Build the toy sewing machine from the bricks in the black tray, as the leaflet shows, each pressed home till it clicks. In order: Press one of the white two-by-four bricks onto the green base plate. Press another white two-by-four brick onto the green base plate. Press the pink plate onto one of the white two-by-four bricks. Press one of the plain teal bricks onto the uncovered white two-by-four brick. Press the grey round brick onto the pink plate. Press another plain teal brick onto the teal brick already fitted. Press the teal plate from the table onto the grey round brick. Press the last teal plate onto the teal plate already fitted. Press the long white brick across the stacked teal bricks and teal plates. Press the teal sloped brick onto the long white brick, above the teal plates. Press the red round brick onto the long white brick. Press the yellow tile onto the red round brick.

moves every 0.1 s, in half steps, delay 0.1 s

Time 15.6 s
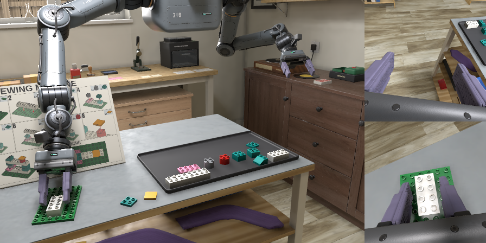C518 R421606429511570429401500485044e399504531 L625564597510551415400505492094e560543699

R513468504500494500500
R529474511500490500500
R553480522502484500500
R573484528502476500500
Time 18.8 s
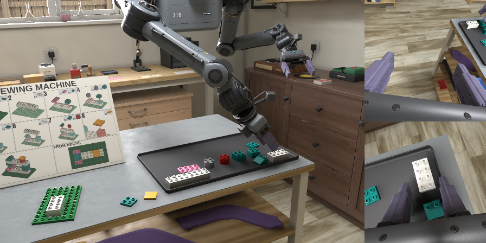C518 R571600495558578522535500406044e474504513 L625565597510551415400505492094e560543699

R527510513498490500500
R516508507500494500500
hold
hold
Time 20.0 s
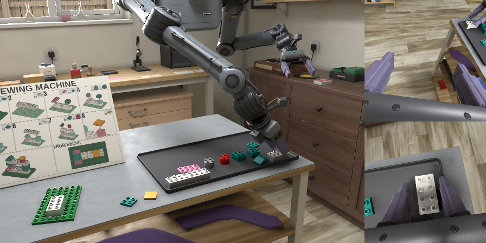C518 R578606498556579527543500410044e486509519 L625565597510551415400505492094e560543699

R500506500
hold
hold
R500500500500500500460
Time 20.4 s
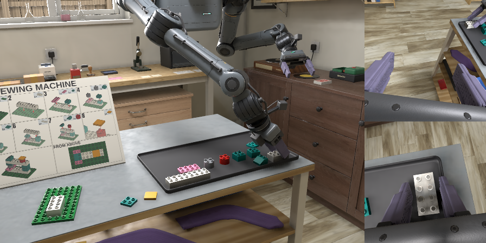C518 R578607498556579526543500410044e487510520 L625565597510551415400505492094e560543699

R500498500500500500460
R500498500500500500460
hold
hold
R500500500500500500464
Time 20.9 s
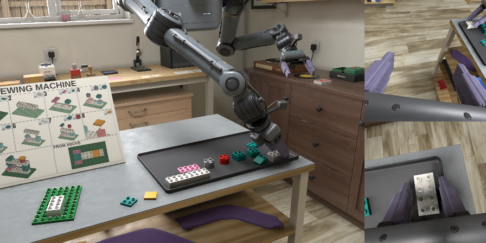C518 R578607498556579527543500410036e487510520 L625565597510551415400505492094e560543699

hold
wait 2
R500492500
R500480500
R500468498
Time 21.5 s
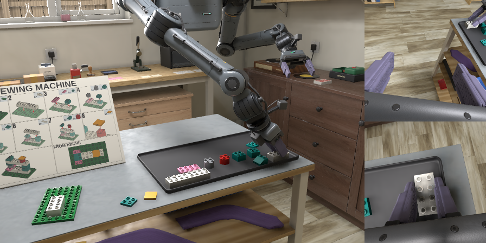C518 R578607498556579527543500410030e487509520 L625565597510551415400505492094e560543699

R498462498
R485466495500504500500
R467476490500510502500
R444482483502520500500
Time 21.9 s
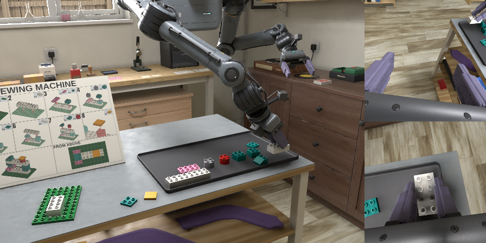C518 R577599498556579525542500409030e482504516 L625564597510551415400505492094e560543699

R424484474500526500500
R406490470500530500500
R400494467502534500500
R393498466502536500500
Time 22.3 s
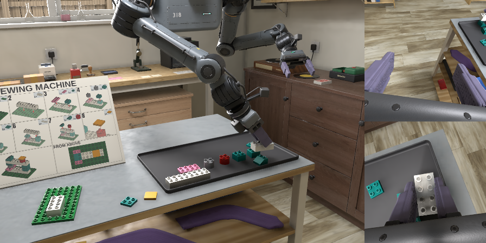C518 R561596492559579515524500403030e461501510 L625565597509551415400505492094e560543699

R393500464500536500500e393490505
R393502464500536500500
R395500466500536500500
R393500466500536500500
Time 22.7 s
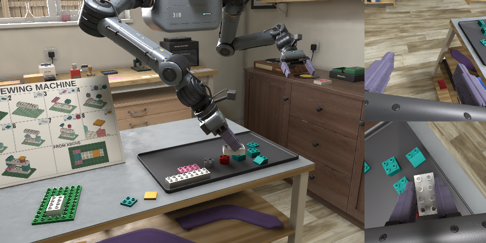C518 R538596484561579498497500400030e437500511 L625565597510551415400505492094e560543699

R393500464500536500500
R393502464500536500500
R393500466500536500500
R393500466500536500500
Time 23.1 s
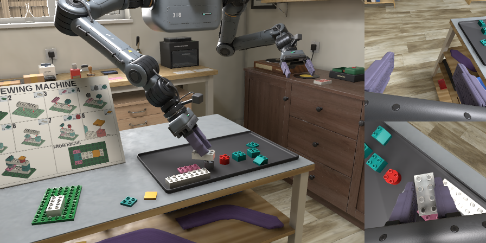C518 R514596476558579481469500405030e417498517 L625565597510551415400505492094e560543699

R391502464500534500500e440484534
R393502464500534500500e447486533
R393500464500536500500e450486534
R391500466500536500500e452488536
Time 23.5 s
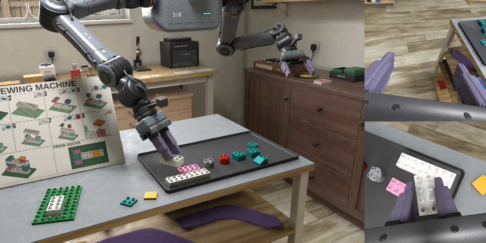C518 R491596468552579467445500416030e403496524 L625564597510551415400505492094e560543699

R391500466498536500500e460488532
R391500466500536500500
R391500466500536500500
R391500466500536502500
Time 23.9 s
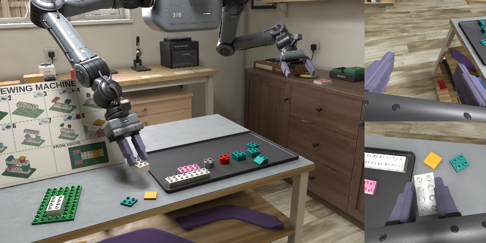C518 R467596461541579454424501434030e394493532 L625564597510551415400505492094e560543699

R391500466500536500500
R389504465500536500500
R391506466498536500500
R400508471498534502500
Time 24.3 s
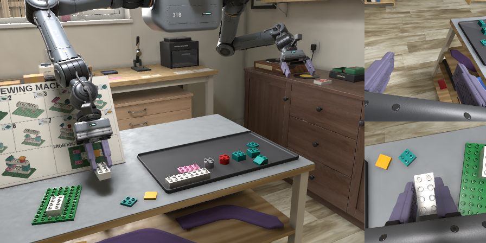C518 R442596453526579445409501457030e389491537 L625565597510551415400505492094e560543699

R413510474500530502500
R429512479500524500500
R446510484500518500500
R467508490500510500500
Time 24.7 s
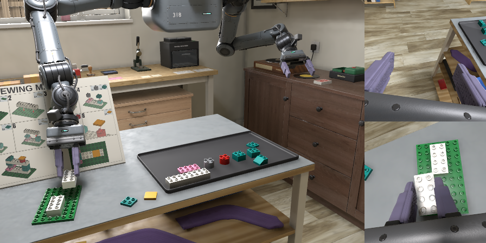C518 R423598447513579440402500479030e387492538 L625565597510551415400505492094e560543699

R482510493500506500500
R493516497
R498522500
R502520502
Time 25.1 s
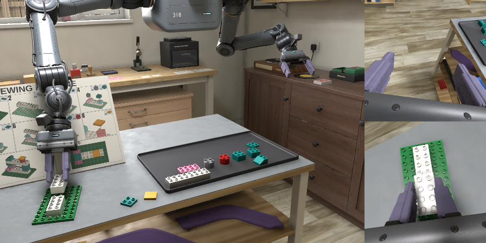C518 R418601446510579439401500485030e388493538 L625565597510551415400505492094e560543699

R500516500e509500492
R500512500
R500506498
R498504500
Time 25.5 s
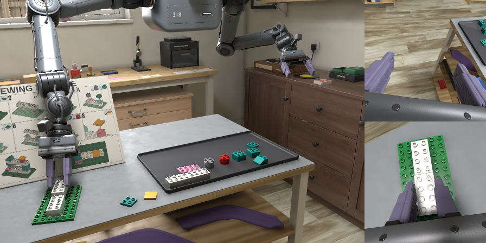C518 R418604445510579439401500484030e390494536 L625564597510551415400505492094e560543699

hold
R500500500
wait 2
R502500500
R502500498
hold
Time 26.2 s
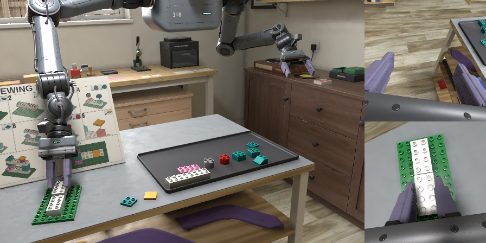C518 R418605446510579439401500484030e390495536 L625565597510551415400505492094e560543699

R500500498
R500502498
R502504500
R502506500
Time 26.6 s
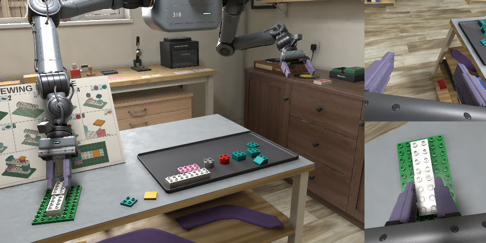C518 R418605445510579439401500485030e391495535 L625565597510551415400505492094e560543699

R500506500
R501510504502500500500
R499516506504500501500
R500522510506500501500
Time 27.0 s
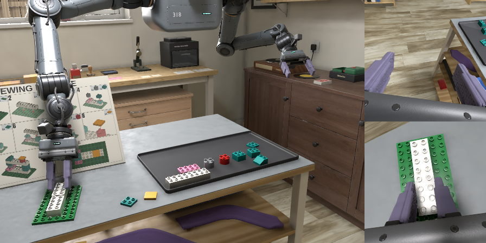C518 R418606445510579439401500485030e391495535 L625565597510551415400505492094e560543699

R499528515507500503500
R499528515507500503500
hold
hold
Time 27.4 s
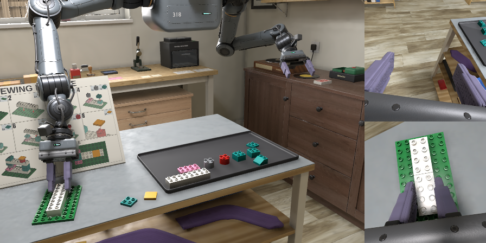C518 R418607445509580440401500485030e392496535 L625565597510551415400505492094e560543699

R500512508502500500500
R501504504498500500514
R500502502
R500500502
R500500500500500500500
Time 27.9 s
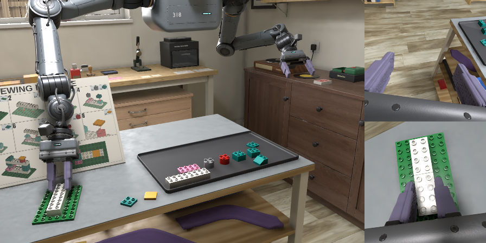C518 R418607445509579439401500485030e392496535 L625565597510551415400505492094e560543699

hold
R500500500
R500498500
R500484500
R502470502500500500529
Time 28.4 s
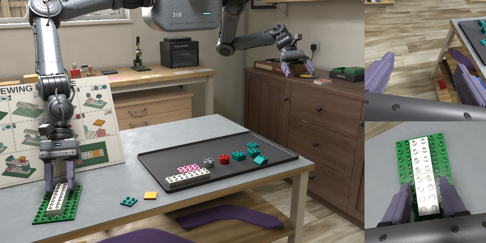C518 R418607445509579439401500485044e391496535 L625564597510551415400505492094e560543699

R513468506500498500500
R531474510
R557482519500496500500
R577484528500494498500
